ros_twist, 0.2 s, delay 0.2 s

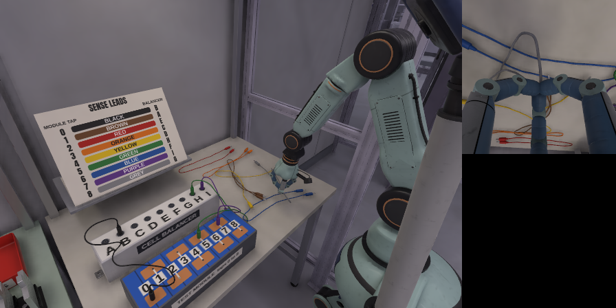R 366 -17 89, 15 -2 -99, 44 90 4, 0, tips 0 -7 135, 7 4 135, -7 4 134. Base. Camera -48 664 742, 60 -59 -54, -68 -73 3

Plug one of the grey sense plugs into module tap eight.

twist: {linear: {x: -0.079, y: 0.077, z: -0.099}, angular: {x: 0.01, y: 0.25, z: 0.26}}
gripper: {position: 0.000}
thumb: {thumb_x: 0.000, thumb_y: 0.000, thumb_z: 0.000}
index: {index_x: 0.000, index_y: 0.000, index_z: 0.000}
middle: {middle_x: 0.000, middle_y: 0.000, middle_z: 0.000}
cmd_vel: {linear: {x: 0.000, y: 0.000}, angular: {z: 0.00}}
